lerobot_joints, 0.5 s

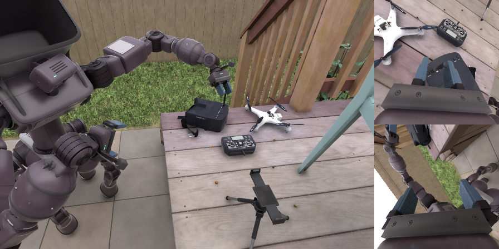R joints 102 48 -20 114 -74 80 -107, 666 -7 984, -22 83 -52, 0 -53 -85, 93. L joints 144 122 -103 93 131 -38 -37, 763 580 921, 72 -32 -61, -36 -93 6, 35. Torso joints 12. Camera 1159 -308 1483, -44 64 -63, 81 59 2
{"right_j1.pos": 101.9, "right_j2.pos": 48.1, "right_j3.pos": -19.9, "right_j4.pos": 113.7, "right_j5.pos": -74.2, "right_j6.pos": 80.5, "right_j7.pos": -106.9, "right_grip.pos": 99, "left_j1.pos": 144.3, "left_j2.pos": 122.5, "left_j3.pos": -102.6, "left_j4.pos": 93.1, "left_j5.pos": 131.1, "left_j6.pos": -38.2, "left_j7.pos": -36.8, "left_grip.pos": 37, "t1.pos": 12.5}

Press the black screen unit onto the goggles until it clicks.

{"right_j1.pos": 101.9, "right_j2.pos": 48.0, "right_j3.pos": -20.0, "right_j4.pos": 113.6, "right_j5.pos": -74.2, "right_j6.pos": 80.5, "right_j7.pos": -106.9, "right_grip.pos": 99, "left_j1.pos": 131.1, "left_j2.pos": 128.6, "left_j3.pos": -86.4, "left_j4.pos": 107.6, "left_j5.pos": 106.5, "left_j6.pos": -38.7, "left_j7.pos": 3.1, "left_grip.pos": 52, "t1.pos": 12.6}
